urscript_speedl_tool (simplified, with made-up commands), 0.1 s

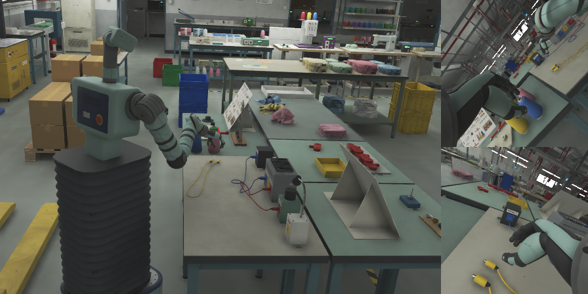R 28 805 2210, 22 90 37, 96 -14 -22, 25, tips 12 21 104, 18 59 105, 4 58 105. L -291 715 2402, 42 91 3, -91 42 1, 25, tips 13 -20 104, 18 -59 105, 3 -58 105. Base. Camera 914, 2 34 94, 100 -5 0

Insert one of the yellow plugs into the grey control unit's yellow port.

right: speedl(in_tool([-0.009, -0.009, 0.072, 0.21, -0.29, 0.04]), a=5)
right: rq_move(176)
right: set_thumb([0.000, 0.000, 0.000])
right: set_index([0.000, 0.000, 0.000])
right: set_middle([0.000, 0.000, 0.000])
left: speedl(in_tool([0.000, 0.000, 0.000, 0.00, 0.00, 0.00]), a=5)
left: rq_move(175)
left: set_thumb([0.000, 0.000, 0.000])
left: set_index([0.000, 0.000, 0.000])
left: set_middle([0.000, 0.000, 0.000])
set_base([0.000, 0.000, 0.00])
